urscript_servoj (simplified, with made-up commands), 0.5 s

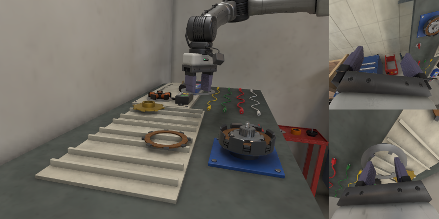R joints 54 90 -72 102 86 -73 -57, 380 -570 122, 0 0 -100, 94 -34 0, 49. L joints 98 10 -82 98 100 -98 89, 446 -50 341, 0 0 -100, 0 -100 0, 94. Torso joints 305. Base. Camera 1004 -195 249, -75 -61 -27, -64 77 2
right: servoj([0.9423, 1.5686, -1.2509, 1.7843, 1.4970, -1.2694, -0.9974])
right: rq_move(123)
left: servoj([1.7174, 0.1782, -1.4285, 1.7080, 1.7388, -1.7168, 1.5539])
left: rq_move(0)
set_torso([0.305])
set_base([0.000, 0.000, 0.0000])

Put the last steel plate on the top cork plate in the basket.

right: servoj([1.1187, 1.3364, -1.3487, 1.8398, 1.4135, -1.3867, -0.5633])
right: rq_move(110)
left: servoj([1.7182, 0.1787, -1.4276, 1.7084, 1.7398, -1.7173, 1.5540])
